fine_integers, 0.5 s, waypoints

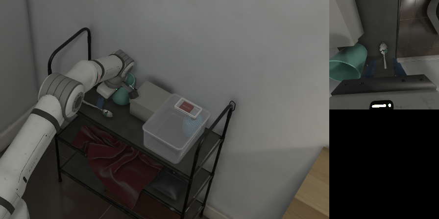R 448 614 74, -18 18 -97, -70 -71 0, 48. Camera 261 -650 1522, 20 62 -76, 97 -20 9
44759,61359,7435,-27960,11494,3662,4816

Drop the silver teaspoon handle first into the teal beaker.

45559,60413,1612,-27954,11490,3653,4816
